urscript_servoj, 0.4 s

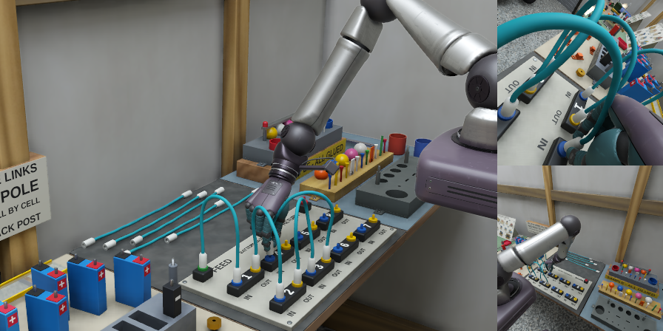R joints 27 70 32 102 26 23 -127, 447 130 72, 0 7 -100, 0 100 7, 3, tips 17 34 124, 17 59 126, 7 45 63, -10 43 56, -22 42 51. Torso joints 886. Base. Camera -196 1218 714, 51 -79 -35, -83 -55 3
servoj([0.4674, 1.2304, 0.5631, 1.7824, 0.4525, 0.3945, -2.2156])
rq_move(248)
set_thumb([0.017, 0.034, 0.124])
set_index([0.017, 0.059, 0.126])
set_middle([0.007, 0.045, 0.063])
set_ring([-0.010, 0.043, 0.056])
set_little([-0.022, 0.042, 0.051])
set_torso([0.886])
set_base([0.000, 0.000, 0.0000])

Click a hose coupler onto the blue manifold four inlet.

servoj([0.4712, 1.2765, 0.5616, 1.7620, 0.4414, 0.3743, -2.2343])
rq_move(255)
set_thumb([0.020, 0.071, 0.106])
set_index([0.024, 0.023, 0.105])
set_little([-0.021, 0.042, 0.052])
set_base([0.000, 0.000, -0.0002])
